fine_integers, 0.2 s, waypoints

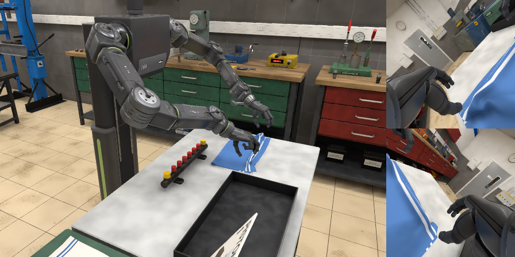R 544 -13 79, 25 12 -96, 86 43 28, 42, tips 13 12 104, 20 66 105, 5 67 106, -8 34 55, -18 33 50. L 530 280 79, 32 -7 -95, -92 21 -33, 41, tips 13 -13 104, 20 -66 106, 6 -67 105, -8 -34 55, -18 -33 50. Base. Camera 805 -994 603, -41 82 -40, 89 45 1
54394,-1257,7867,15599,25254,3566,4168,1272,1224,10446,1977,6650,10515,505,6653,10553,-825,3356,5530,-1824,3306,4992,52972,27992,7939,-18090,22775,-3799,4110,1253,-1278,10440,1978,-6638,10556,573,-6658,10530,-827,-3408,5509,-1764,-3314,5004,0,0,0

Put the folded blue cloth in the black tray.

51265,-1032,8878,17227,24831,2600,4444,1281,1053,10445,1976,6781,10514,503,6775,10547,-828,3348,5531,-1814,3336,4989,49112,28088,9016,-19616,22740,-2549,4381,1263,-1114,10440,1976,-6769,10554,569,-6781,10525,-830,-3407,5511,-1783,-3317,4980,0,-1,-2
